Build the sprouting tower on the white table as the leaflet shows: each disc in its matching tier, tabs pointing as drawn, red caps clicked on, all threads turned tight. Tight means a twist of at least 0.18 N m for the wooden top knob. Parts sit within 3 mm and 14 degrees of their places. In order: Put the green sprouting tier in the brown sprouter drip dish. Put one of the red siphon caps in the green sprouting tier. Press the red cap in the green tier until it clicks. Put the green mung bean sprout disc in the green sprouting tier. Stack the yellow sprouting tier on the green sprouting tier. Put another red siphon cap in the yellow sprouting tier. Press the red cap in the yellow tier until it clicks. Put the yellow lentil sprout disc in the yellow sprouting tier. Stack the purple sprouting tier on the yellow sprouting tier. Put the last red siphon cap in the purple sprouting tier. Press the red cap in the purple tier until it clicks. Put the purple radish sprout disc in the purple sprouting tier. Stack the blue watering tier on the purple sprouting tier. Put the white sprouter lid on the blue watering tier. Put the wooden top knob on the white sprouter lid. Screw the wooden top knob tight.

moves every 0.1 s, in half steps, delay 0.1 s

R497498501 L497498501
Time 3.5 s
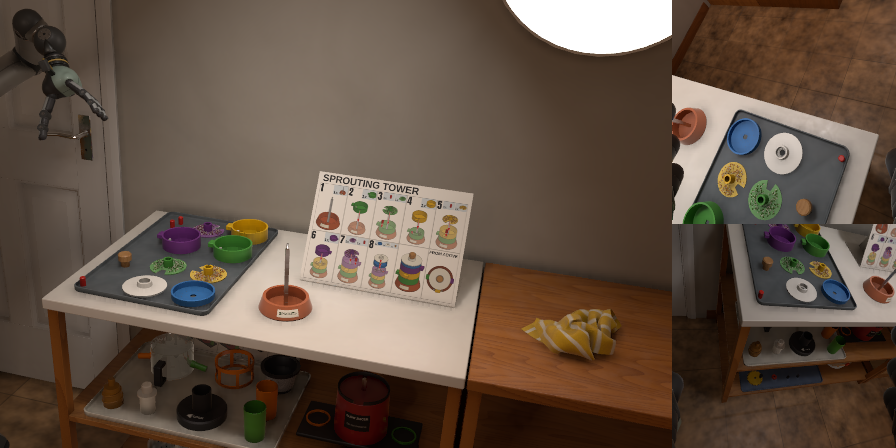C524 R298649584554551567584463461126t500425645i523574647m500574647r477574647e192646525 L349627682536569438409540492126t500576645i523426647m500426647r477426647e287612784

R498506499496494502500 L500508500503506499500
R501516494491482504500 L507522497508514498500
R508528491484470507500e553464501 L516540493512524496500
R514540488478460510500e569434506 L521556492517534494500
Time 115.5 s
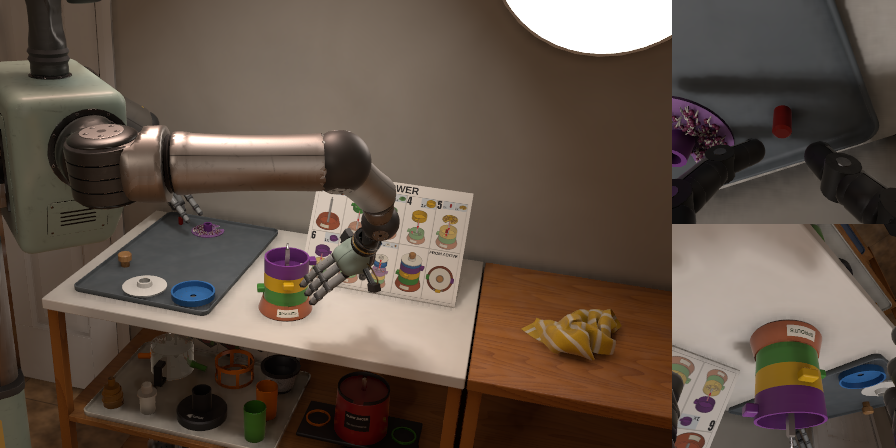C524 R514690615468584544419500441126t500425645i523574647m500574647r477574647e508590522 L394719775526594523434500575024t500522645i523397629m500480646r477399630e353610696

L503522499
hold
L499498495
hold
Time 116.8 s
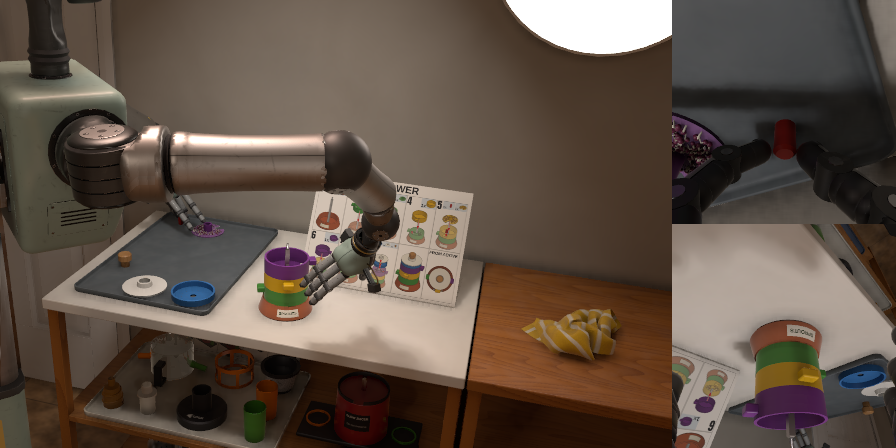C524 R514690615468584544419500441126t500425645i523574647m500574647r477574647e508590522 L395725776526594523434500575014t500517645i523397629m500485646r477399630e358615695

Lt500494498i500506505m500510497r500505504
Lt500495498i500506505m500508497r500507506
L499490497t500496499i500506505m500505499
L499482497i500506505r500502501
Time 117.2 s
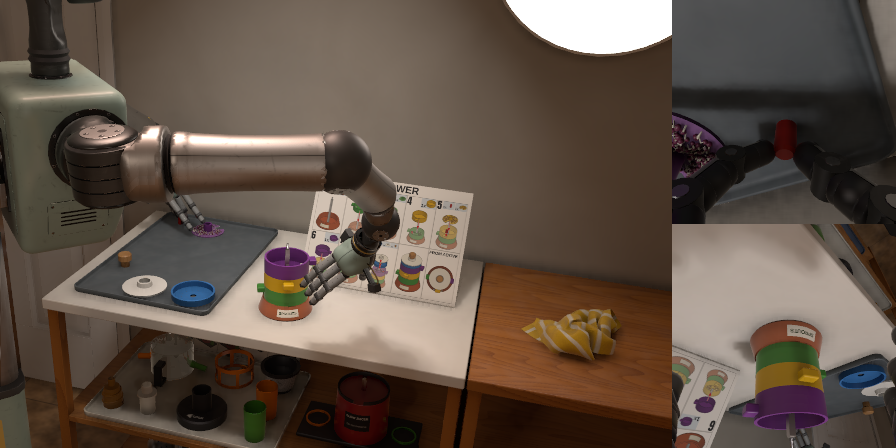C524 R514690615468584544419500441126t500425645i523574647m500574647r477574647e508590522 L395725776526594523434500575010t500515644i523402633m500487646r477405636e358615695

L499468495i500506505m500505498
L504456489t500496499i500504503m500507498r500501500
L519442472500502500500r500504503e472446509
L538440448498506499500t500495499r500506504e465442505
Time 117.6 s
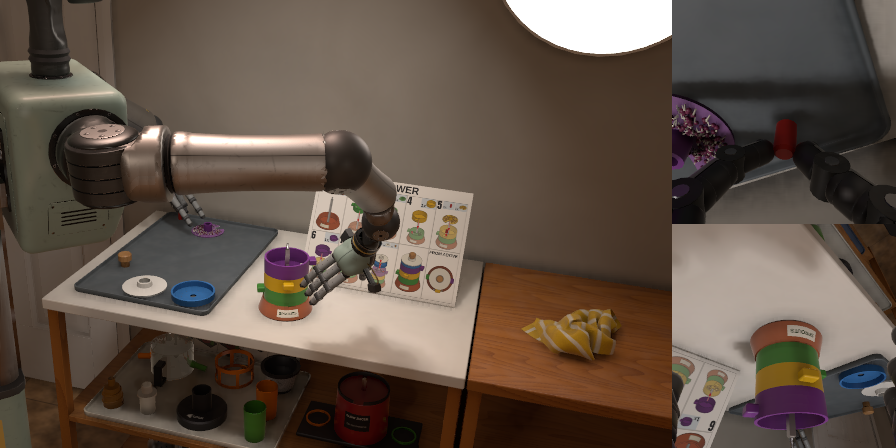C524 R514690615468584544419500441126t500425645i523574647m500574647r477574647e508590522 L396719776526594523434500575010t500515644i523408638m500487646r477408637e354610696

L558448427498508499500m500507497r500506504e468454502
L571458412500512500500t500494498m500508497r500502501e477470503
L576464408500512500500i500499499m500509497r500502501e490474501
L576466408500512500500t500494498r500503501e499484502
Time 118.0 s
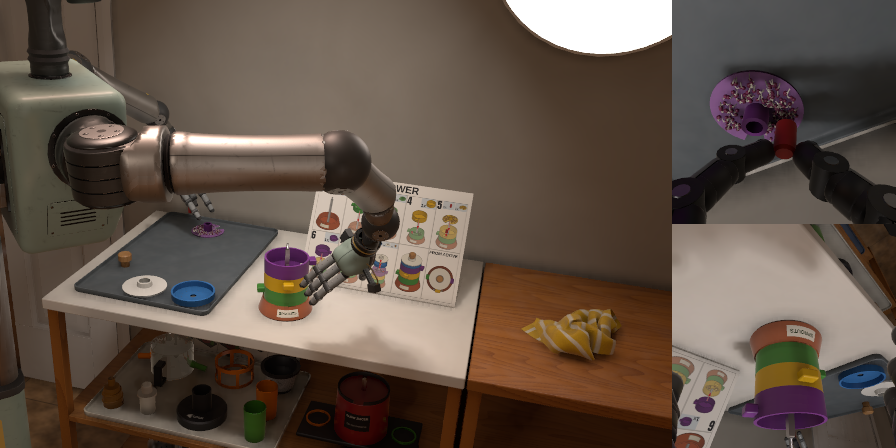C524 R514690615468584544419500441126t500425645i523574647m500574647r477574647e508590522 L407708762527594521439500579010t500515645i523410640m500487646r477413641e346599697

L577466406500512500500i500500499r500504502e510486503
L573466409499512502500i500499499r500505502
L575464410498512499500r500505502
L576466408498512499500t500495498i500496497m500508497
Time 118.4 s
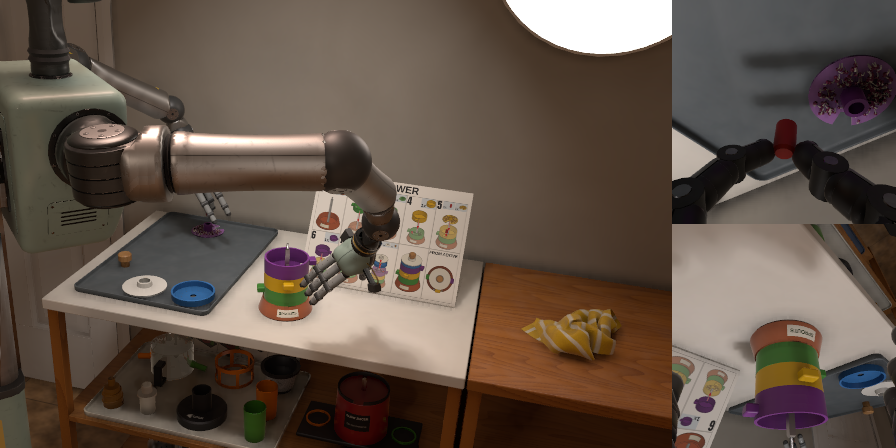C524 R514690615468584544419500441126t500425645i523574647m500574647r477574647e508590522 L424701743529594519446499584010t500515645i523414642m500487647r477417643e345595697

L575466410500512500500r500501500
L576466408500512500500i500494496r500498500e552486506
L576466408500512500500m500507497r500497499e561486504
L577466406500512500500i500493496e563486500
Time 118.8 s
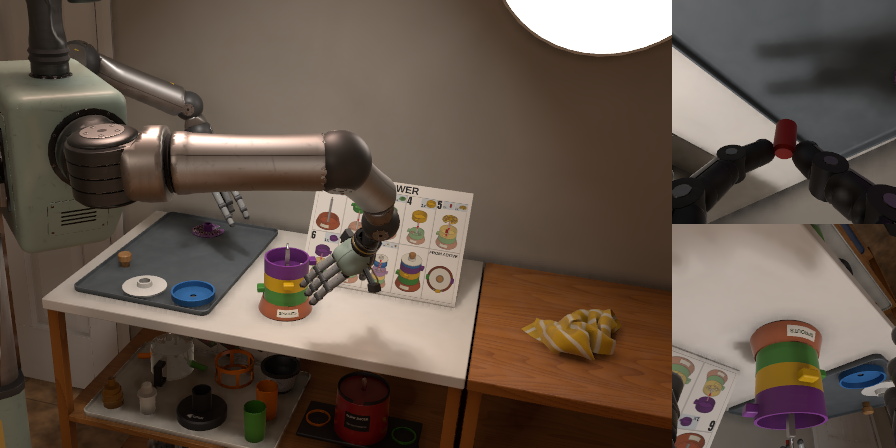C524 R514690615468584544419500441126t500425645i523574647m500574647r477574647e508590522 L440694723530594516454500589010t500515645i523415643m500487647r477420644e352593698

L577468406500512500500r500499499e571486498
L576468408500512500500m500508496
L575470410500512500500i500499499m500510496r500501500
L577474406498514499500t500494498i500502501r500502501
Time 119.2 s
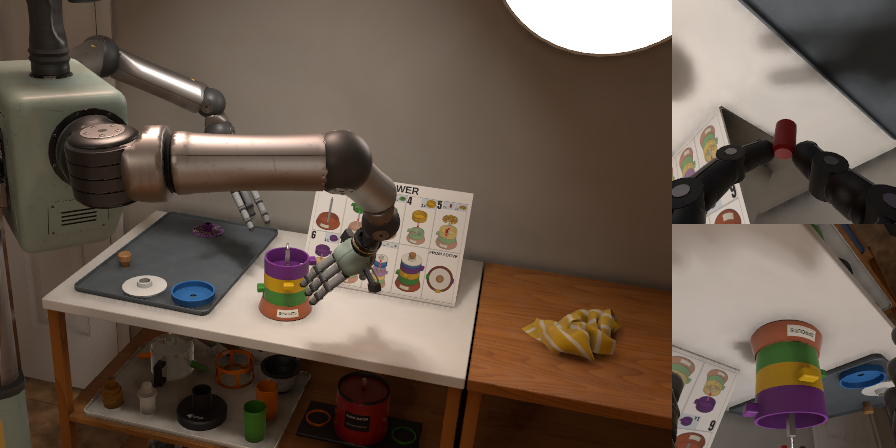C524 R514690615468584544419500441126t500425645i523574647m500574647r477574647e508589522 L457688704532594514462500592010t500514645i523409639m500487646r477417643e366590698

L576478408498512499500i500504502r500503502e588488481
L577482406500512500500i500505503r500503502
L580484406500512500500i500506503
L578488405500512500500i500506503r500502501
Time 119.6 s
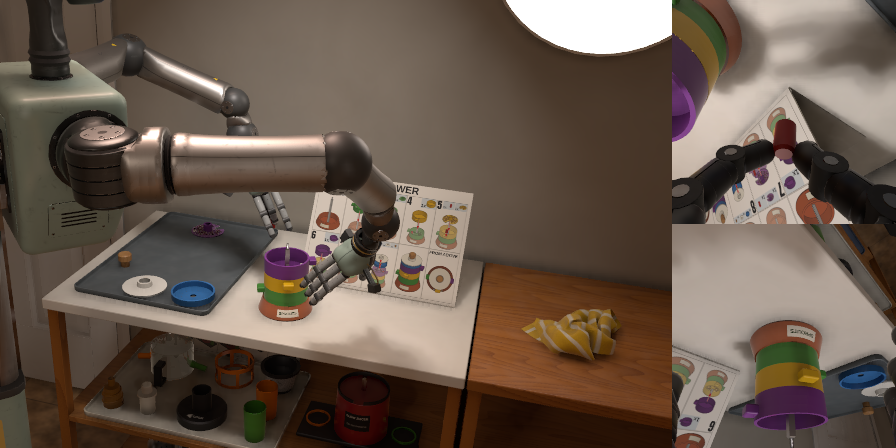C524 R514690615468584544419500441126t500425645i523574647m500574647r477574647e508590522 L474683684533594510470500596010t500514645i523413641m500487646r477420644e383587694

L576494408500512500500
L574498407500512500500i500505502e593502450
L561506410500512500500e581500450
L539514419501510498500e562508458
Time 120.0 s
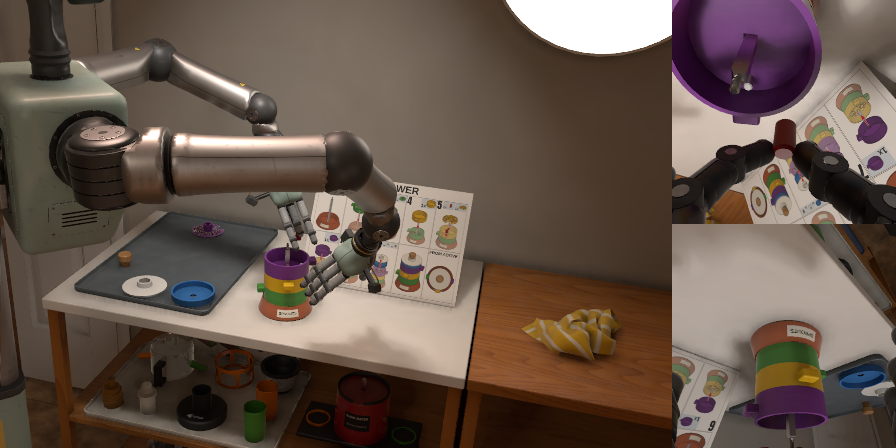C524 R514690615468584544419500441126t500425645i523574647m500574647r477574647e508590522 L492682664533594507479500598010t500514645i523419643m500487646r477421645e403588685

L504518446501506498500e527518481
L479516473i500502501r500501500e503514499
L476510493498502499500e494510506
L488502500
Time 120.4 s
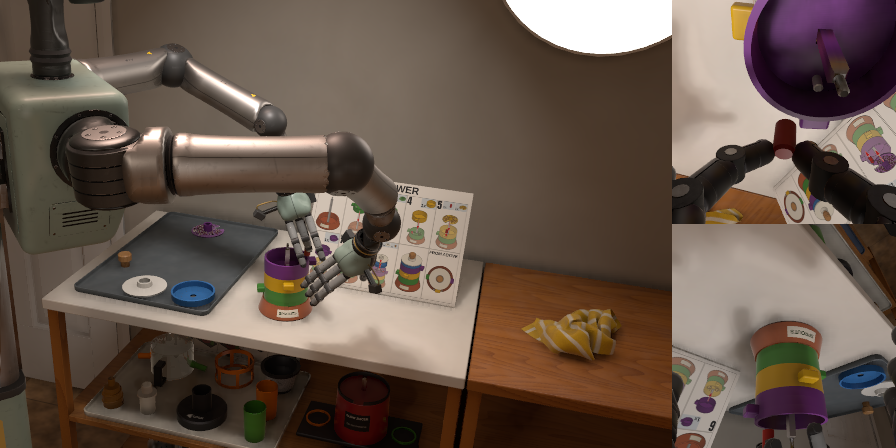C524 R515690615468584544419500441126t500425645i523574647m500574647r477574647e508590522 L495686651534594506484500599010t500514645i523421644m500487646r477422645e410589681

hold
hold
hold
hold
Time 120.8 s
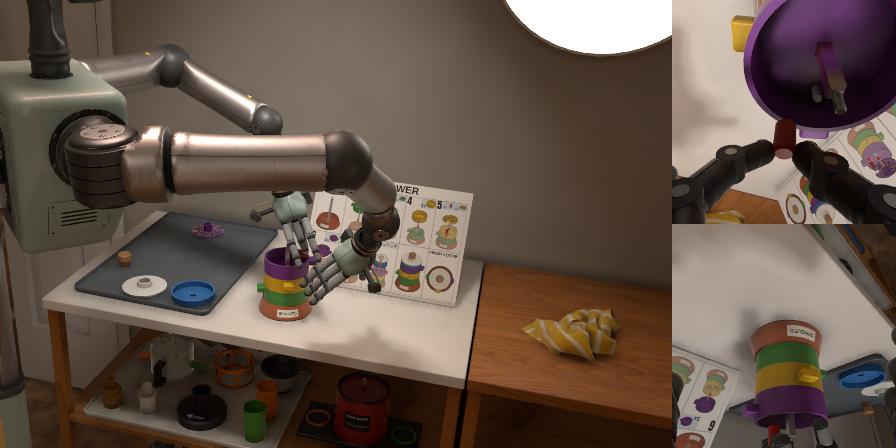C524 R514690615468584544419500441126t500425645i523574647m500574647r477574647e508590522 L494686651534594505485500599010t500514645i523423645m500487646r477422645e409590682

L495498501
hold
hold
hold
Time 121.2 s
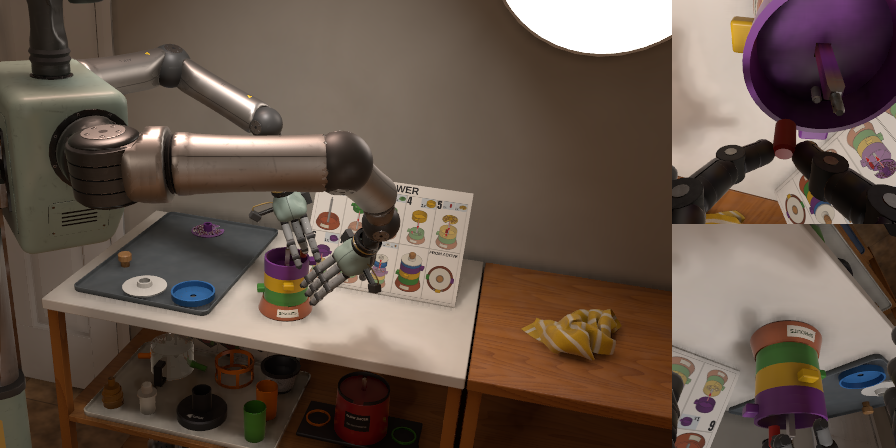C524 R514690615468584544419500441126t500425645i523574647m500574647r477574647e508590522 L493686652534594505485500599010t500514645i523423645m500487646r477422645e409590682

L497504512498498499500
L494510526496498500500
L493514531496498500500
L494516526497498498500
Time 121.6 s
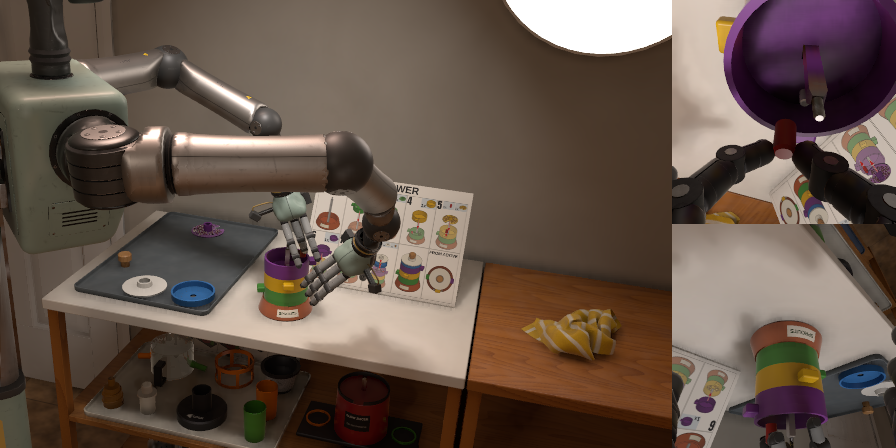C524 R515690615468584544419500441126t500425645i523574647m500574647r477574647e508590522 L493688655534594504484502599010t500514645i523423645m500487646r477422645e407591683

L495518516498498499500
L497518505
L498518499
L497516498
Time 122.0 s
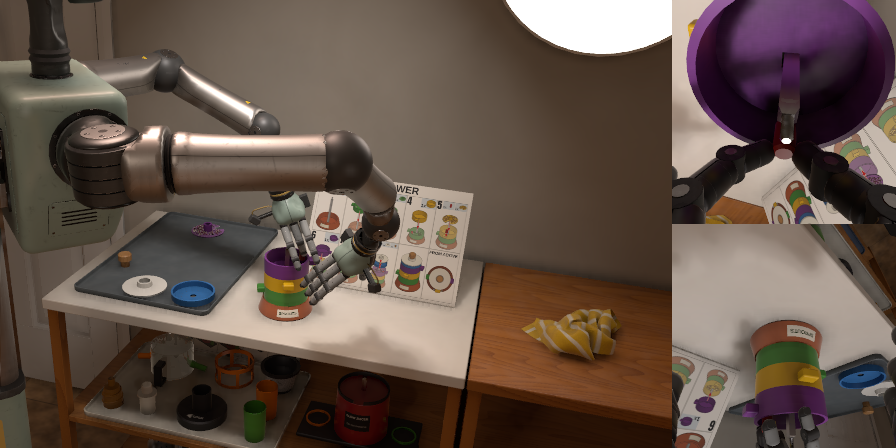C524 R514690615468584544419500441126t500425645i523574647m500574647r477574647e508590522 L493692658534594503482504598010t500514645i523423645m500487646r477422645e405593684

L498508499
L498504499
hold
hold
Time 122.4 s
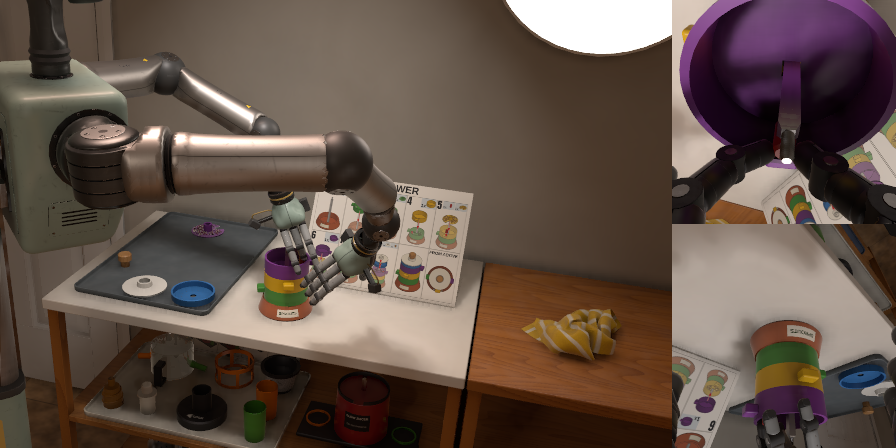C524 R514690615468584544419500441126t500425645i523574647m500574647r477574647e508590522 L493694658534594503482503598010t500514645i523423645m500487646r477422645e405595684

hold
L501498498
hold
L498500499
L498502499
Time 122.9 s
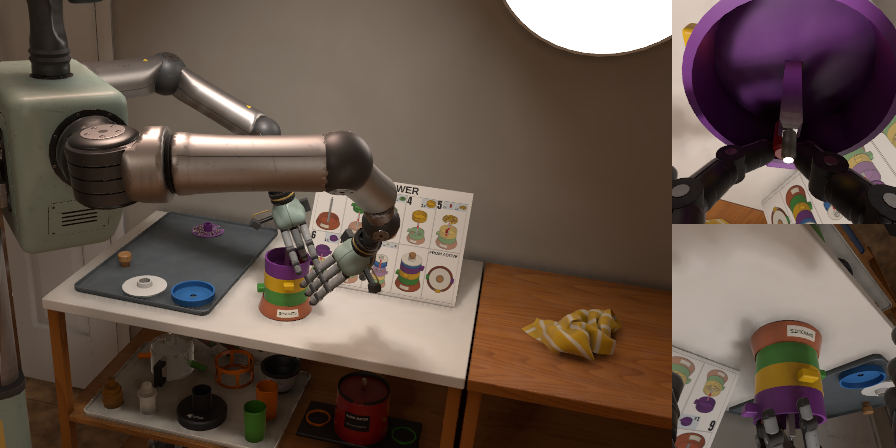C524 R514690615468584544419500441126t500425645i523574647m500574647r477574647e508590522 L493694658534594503482503598010t500514645i523423645m500487646r477422645e406595684

L498504499
L498504499
L497502498
hold
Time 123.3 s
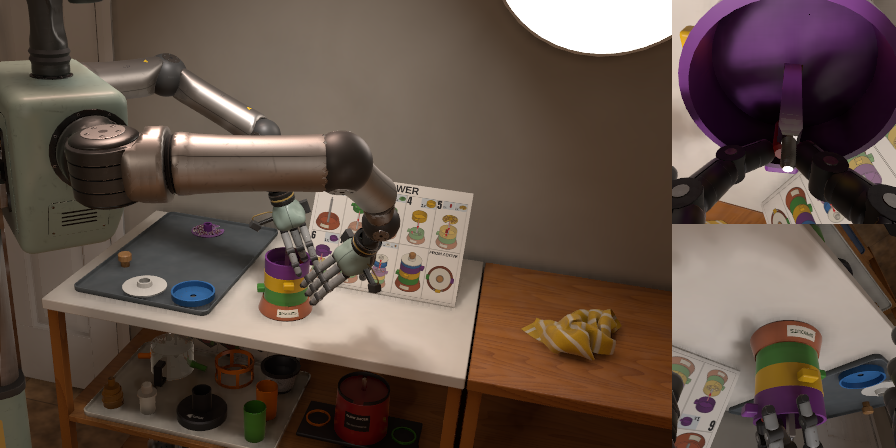C524 R514690615468584544419500441126t500425645i523574647m500574647r477574647e508590522 L493695658534594503482503598010t500514645i523423645m500487646r477422645e406596684

L498500499
hold
hold
Lt500496499m500507498
Lt500499499m500502499
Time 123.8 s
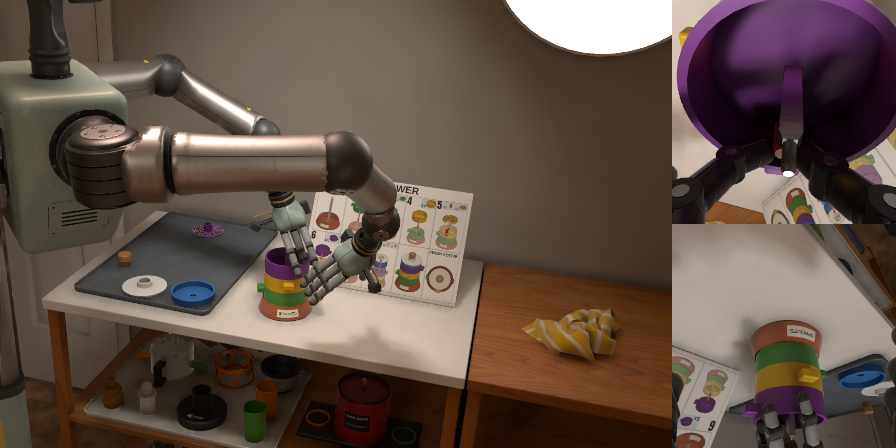C524 R514690615468584544419500441126t500425645i523574647m500574647r477574647e508590522 L493696658534594503482503598010t500514645i523423645m500487646r477422645e406596684

Lt500501500m500499500
hold
Lt500501500
Lt500501500m500499500
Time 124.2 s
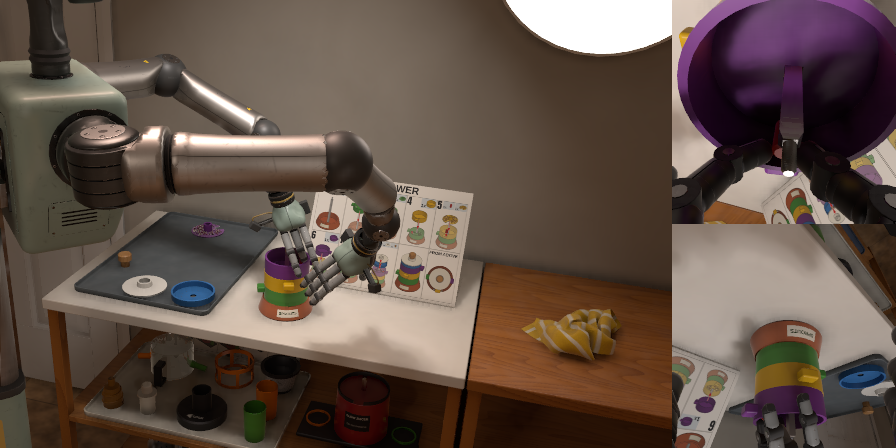C524 R514690615468584544419500441126t500425645i523574647m500574647r477574647e508590522 L493696658534594503482503598012t500515645i523423645m500485646r477422645e406596684

Lt500503500m500498500
Lt500503500m500497500
Lt500503500
Lt500503500
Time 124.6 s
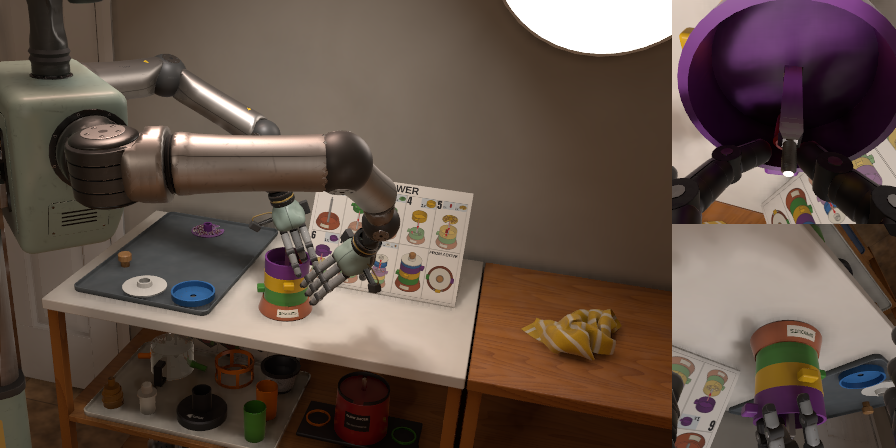C524 R514690615468584544419500441126t500425645i523574647m500574647r477574647e508590522 L493696658534594503482503598015t500517645i523423645m500484646r477422645e406596684

L498496499t500503500
L498488499m500498500
L497480498m500498500
L497484498m500499500
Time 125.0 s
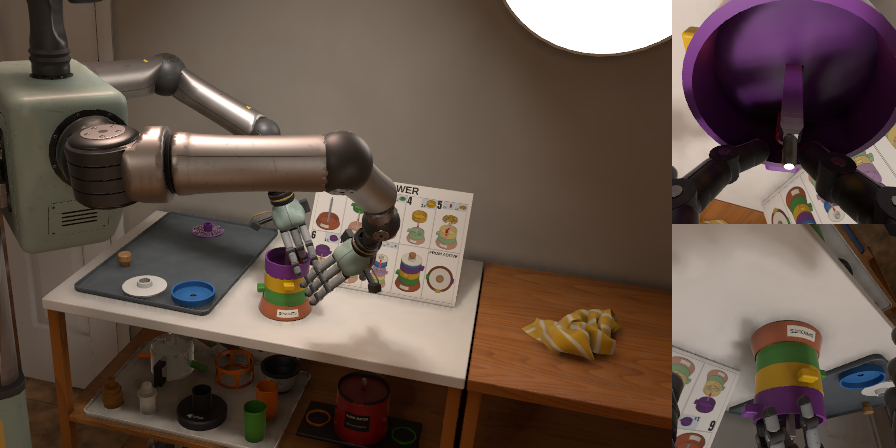C524 R514690615468584544419500441126t500425645i523574647m500574647r477574647e508590522 L493694658534594503482503598018t500519644i523423645m500483646r477422645e406595684

Lm500501500
Li500492496r500492496
Li500484491m500501500r500486492
Lt500499501i500476484r500476485
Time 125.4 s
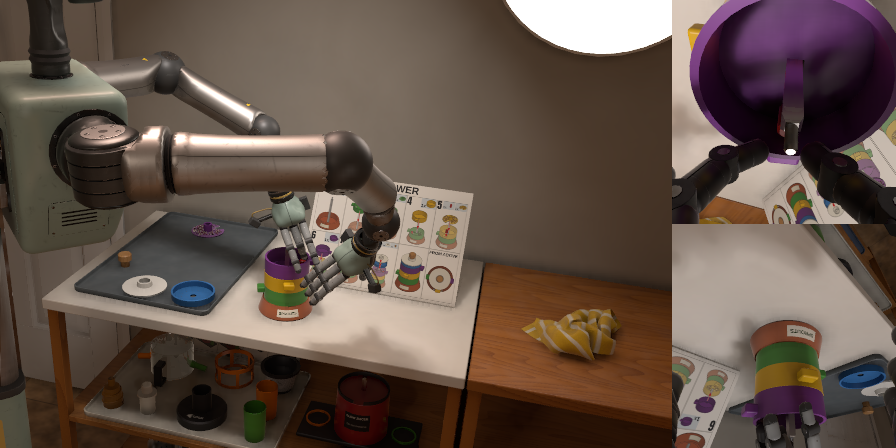C524 R514690615468584544419500441126t500425645i523574647m500574647r477574647e508590522 L493693658534594503482503598019t500520645i523419644m500483646r477419643e405595684

Lt500496501i500481487m500503501
L498500499t500496500
L498502499t500495500m500504501
L498502499t500494500m500505500
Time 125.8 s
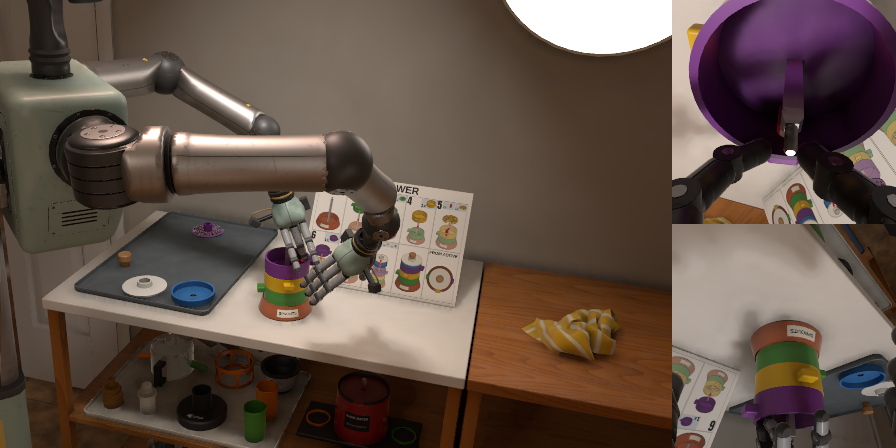C524 R514690615468584544419500441126t500425645i523574647m500574647r477574647e508590522 L493693658534594503482503598014t500517645i523397629m500485647r477399630e405595684

L497502501m500506500
L497502501t500495500m500506500
L498502499t500494500m500506500
L498502499t500494500m500506500
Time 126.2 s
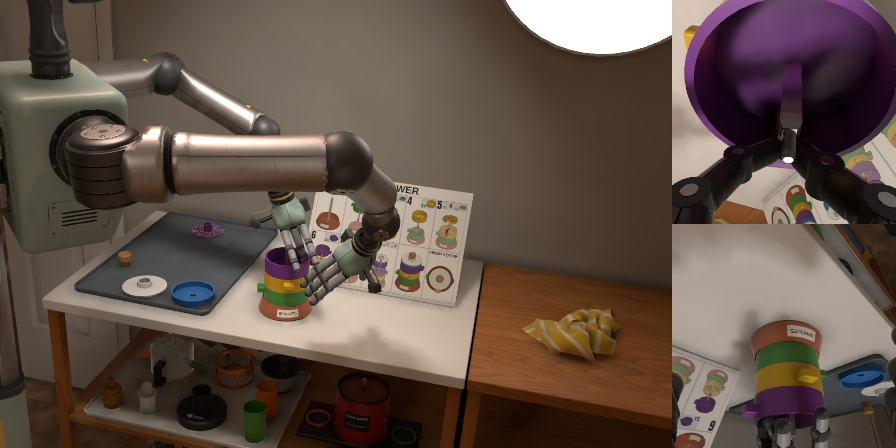C524 R514690615468584544419500441126t500425645i523574647m500574647r477574647e508590522 L493694658534594503482503598003t500512645i523397629m500491647r477399630e405595684

L497504498t500499499m500502499
L497504498t500494497i500501501m500511495r500500499
L498508499t500492496i500506505m500513494r500505504
L497510501t500496499i500507506m500506498r500507505
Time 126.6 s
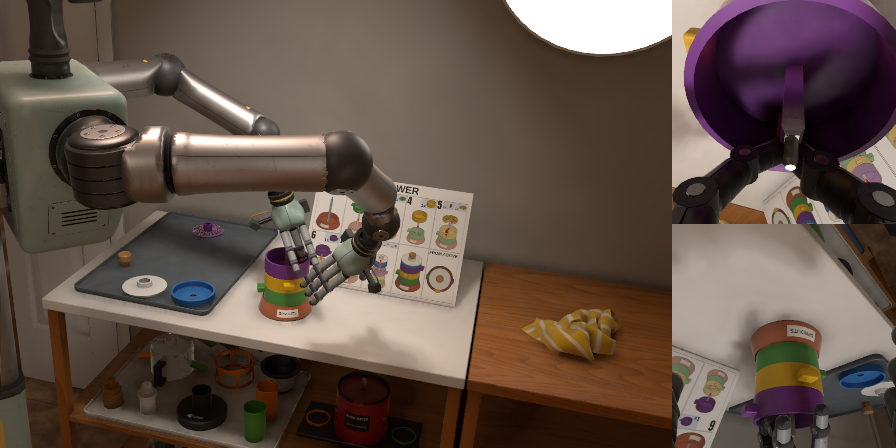C524 R514690615468584544419500441126t500425645i523574647m500574647r477574647e508590522 L493695658535594503482504598000t500509645i523398629m500495646r477400631e405596684

L497512501t500493497m500510496r500503503
L495516501t500486493i500505504m500521489
Lt500479488i500505504m500530481r500499499
Li500506504r500501501
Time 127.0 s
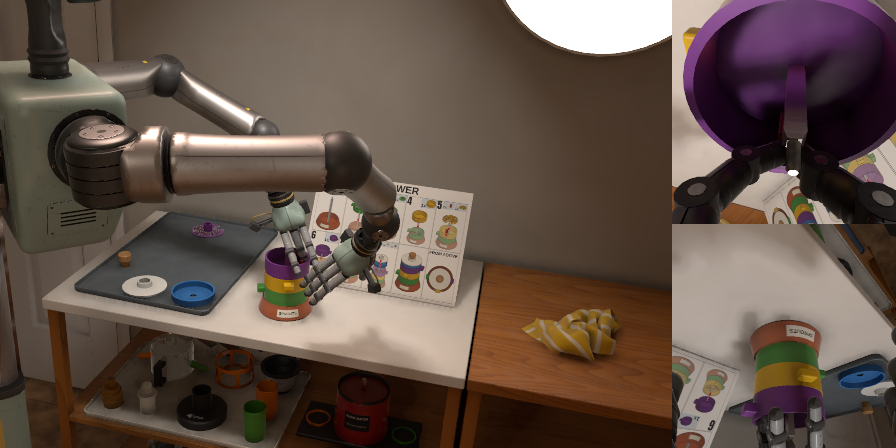C524 R514690615468584544419500441126t500425645i523574647m500574647r477574647e508590522 L493696658535594503482504598000t500509645i523405635m500496645r477407637e406596684

Lt500479489i500505504m500529482r500502502
Lr500502501
Li500505503
Li500503502
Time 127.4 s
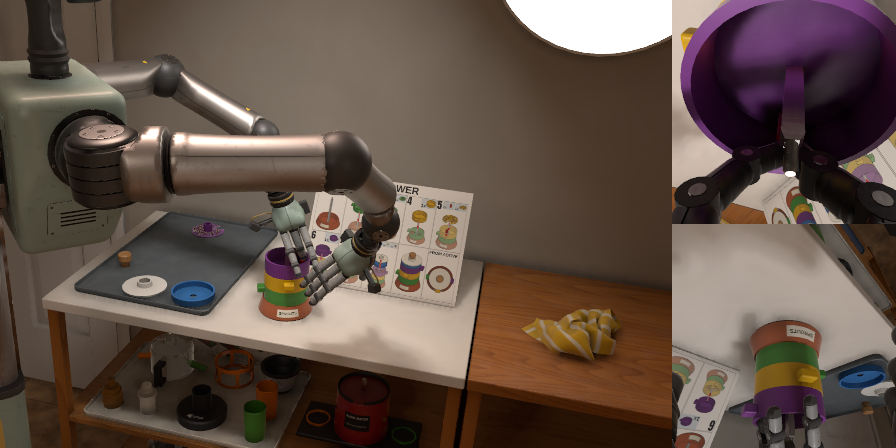C524 R514690615468584544419500441126t500425645i523574647m500574647r477574647e508590522 L493696658535594503482504598000t500508644i523410639m500497645r477412641e405596684

L496510500i500501501m500528483r500496497
L496490500t500489494i500495497m500517491r500492495e503488499
L498464503t500507499i500490492m500494499r500487490e501474503
L508442514500496500500t500519500m500478501r500487490e500468500
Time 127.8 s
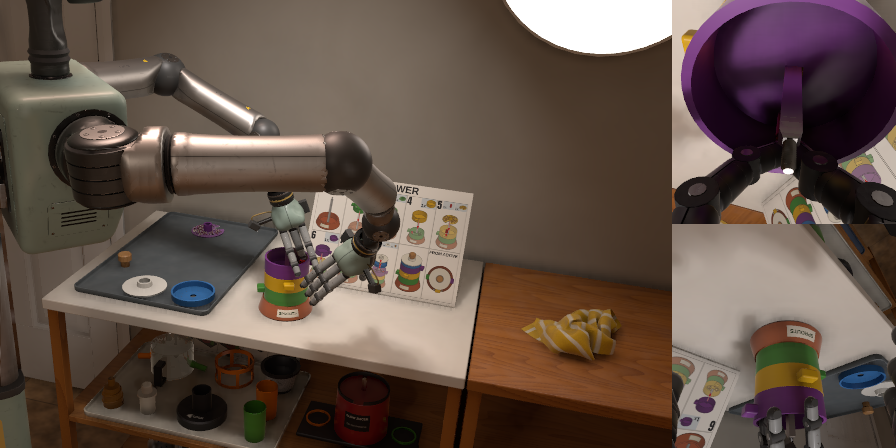C524 R515690615468584544419500441126t500425645i523574647m500574647r477574647e508590522 L493694658534594503482503598000t500508644i523410639m500496645r477412641e406595684

L501438529500492500500t500518501m500476502e490472506
L460458544501488498500t500517501i500494495r500493495e458476524
L415484556501486498500m500491501r500495496
L397496567501484498500
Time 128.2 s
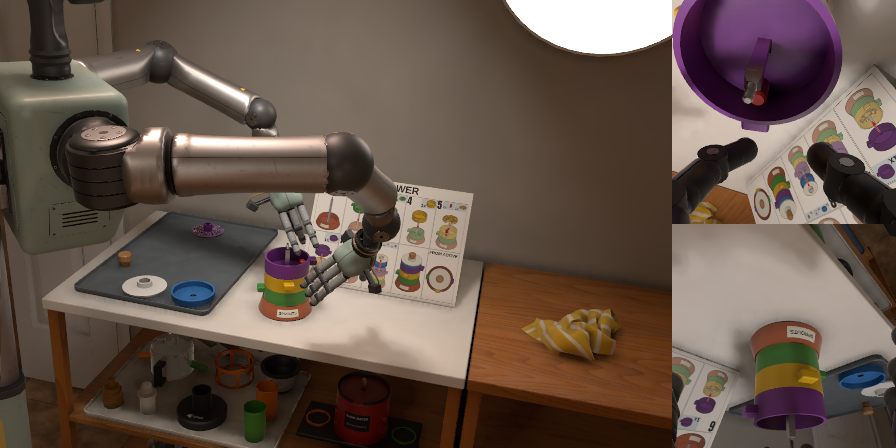C524 R515691615468584544419500441126t500425645i523574647m500574647r477574647e508590522 L488685666535594506476503597034t500526645i523406637m500474647r477404635e401589687

L397502576501484498500r500495495
L402510581501484498500i500496497r500495496
L413514583501484498500e409506523
L420520587503482499500i500496497e415508514
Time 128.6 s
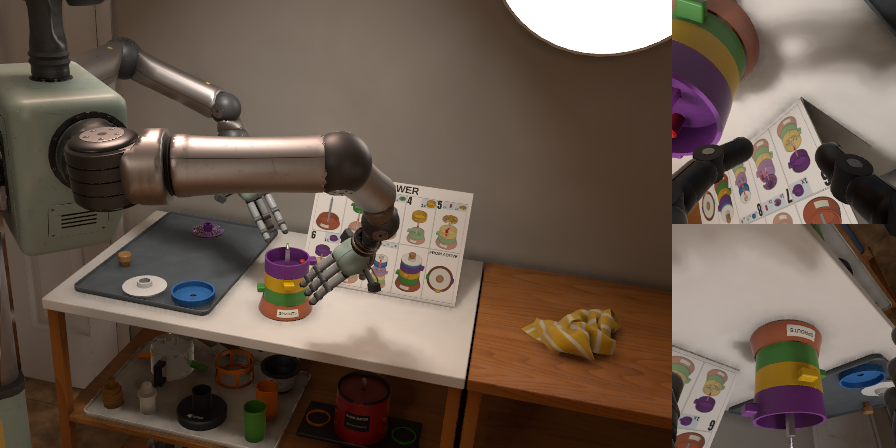C524 R514690615468584544419500441126t500425645i523574647m500574647r477574647e508590522 L467686683535593510465503593039t500529645i523404635m500473647r477399630e378590696

L425524590503482499500i500496496e423512508
L430528593503484499500i500496496e431514503
L435528596501484498500e440516504
L435530601501484498500e448510501
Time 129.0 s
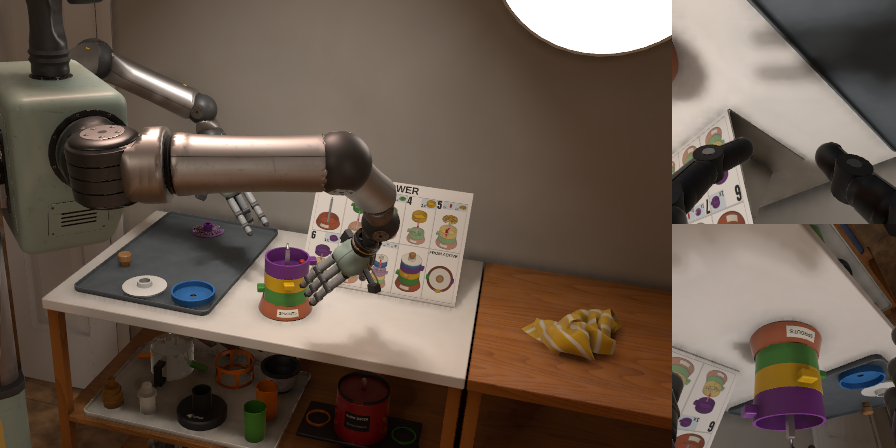C524 R514690615468584544419500441126t500425645i523574647m500574647r477574647e508590522 L451691703535592516453502588039t500529645i523402634m500473647r477397629e360592698

L435534601503484499500
L438532600504484498500
L436532599504484498500
L436530599503484499500
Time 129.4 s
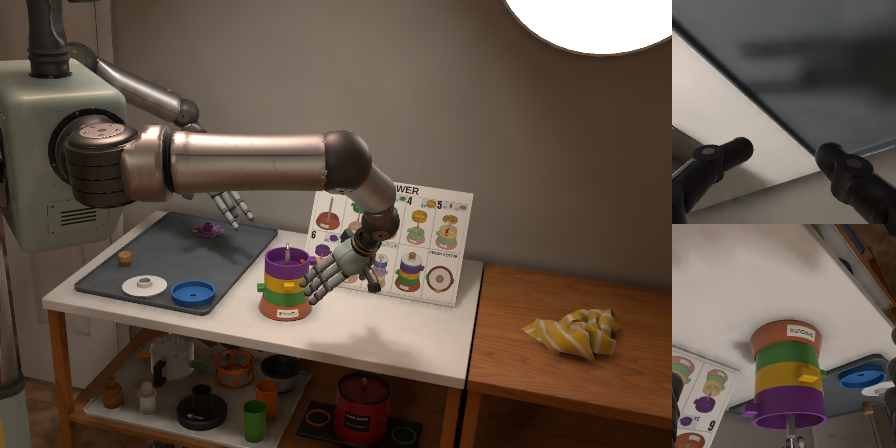C524 R514690615468584544419500441126t500425645i523574647m500574647r477574647e508590522 L437699726533592521443502582039t500529645i523403634m500473647r477397629e349595698

L439530599503484499500
L439530599503484499500i500496496e504512500
L440532597503484499500e512514500
L447532589504486498500e520522502
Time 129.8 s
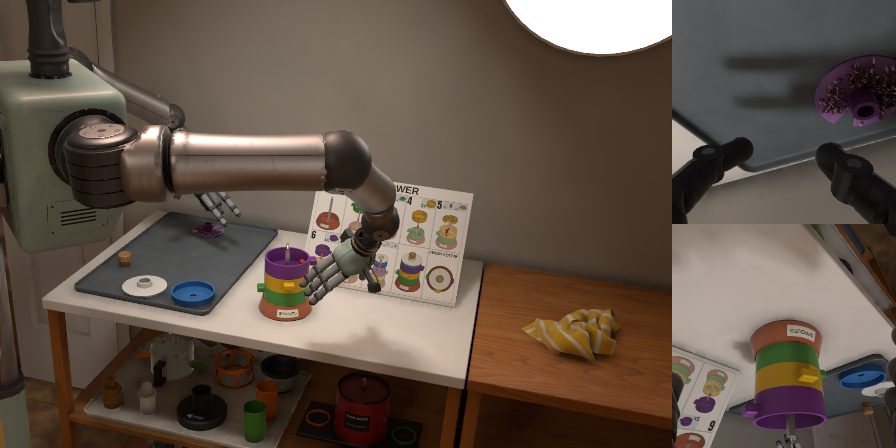C524 R514690615468584544419500441126t500425645i523574647m500574647r477574647e508590522 L424706748531591526433501575039t500529645i523403634m500473647r477397629e346598697

L451540578503488499500e528528500
L469540549503492499500i500496497e532526501
L484536523
L494520506503498499500
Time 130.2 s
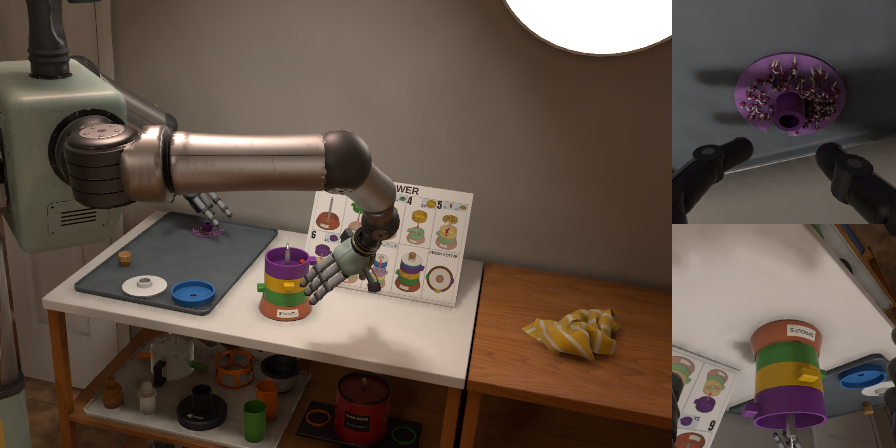C524 R514690615468584544419500441126t500425645i523574647m500574647r477574647e508590522 L415715762530591530428501570039t500529645i523402634m500473647r477397629e350603697

Li500496496
hold
Li500496497
L499498497
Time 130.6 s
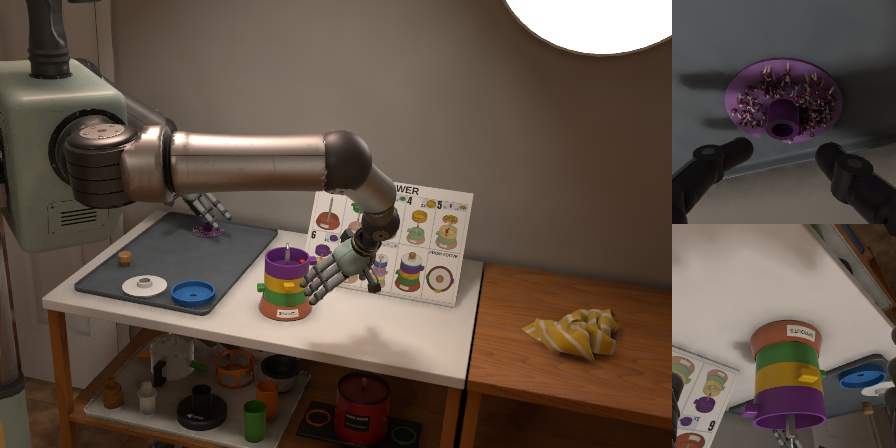C524 R514690615468584544419500441126t500425645i523574647m500574647r477574647e508590522 L415717763530591530428500569039t500529645i523401632m500473647r477397629e351604697

hold
L504508500
L512522507
L515532509
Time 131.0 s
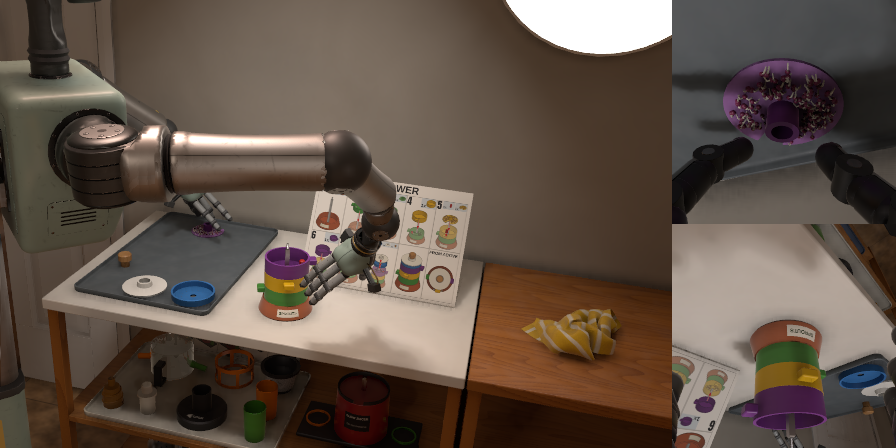C524 R514690615468584544419500441126t500425645i523574647m500574647r477574647e508590522 L416719764529591531428500569039t500529645i523397629m500473647r477397629e352605697

L510532506
L504522500
L499508497
hold
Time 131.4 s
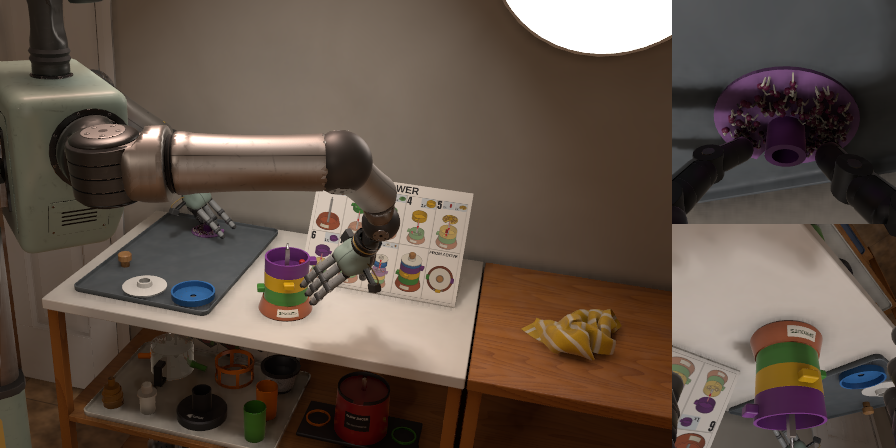C524 R514690615468584544419500441126t500425645i523574647m500574647r477574647e508590522 L418725765529591530428500569039t500529645i523397629m500473647r477397629e359610696

hold
hold
L501496498
hold
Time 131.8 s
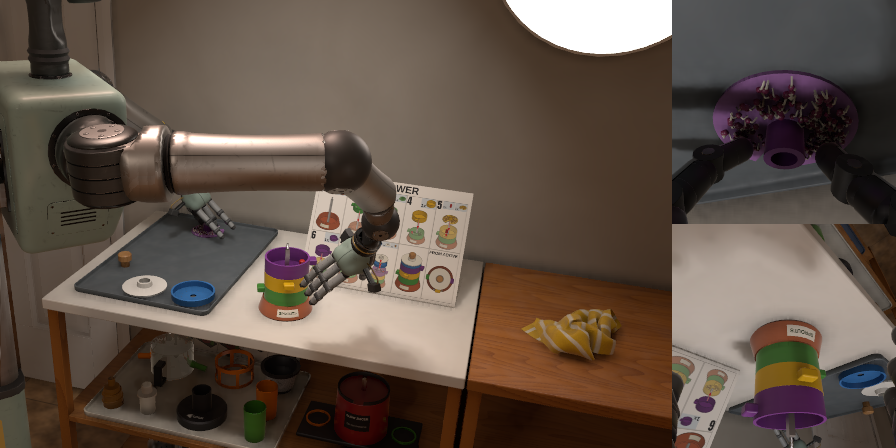C524 R514690615468584544419500441126t500425645i523574647m500574647r477574647e508590522 L418725765529591530428500569039t500529645i523397629m500473647r477397629e359611696

L502494497
hold
hold
hold
